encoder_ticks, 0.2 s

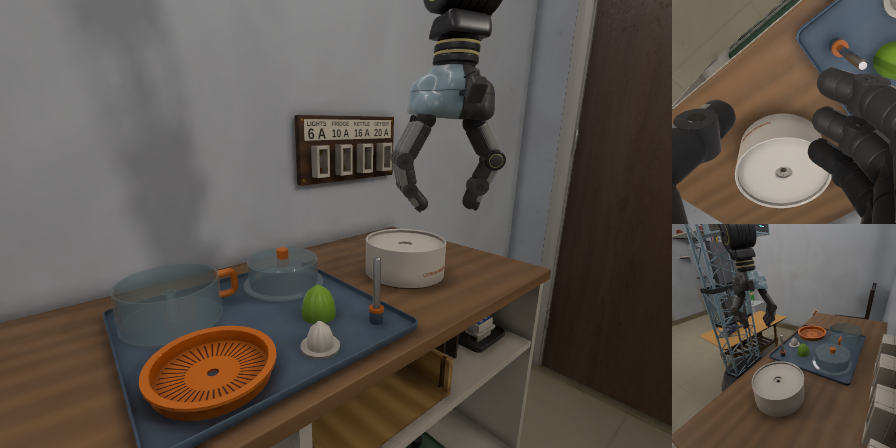R joints 49 61 7 112 -22 8 -70, 482 -372 1009, 4 4 -100, 69 72 6, 57, tips 0 -49 176, 30 32 178, 0 32 178, -30 32 178. Torso joints 892. Camera 192 85 1100, 73 -63 -25, -66 -75 -1
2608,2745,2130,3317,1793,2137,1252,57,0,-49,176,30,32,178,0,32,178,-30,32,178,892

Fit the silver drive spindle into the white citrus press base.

2542,2768,2116,3317,1852,2103,1331,43,0,-37,176,30,27,178,0,27,178,-30,27,178,892
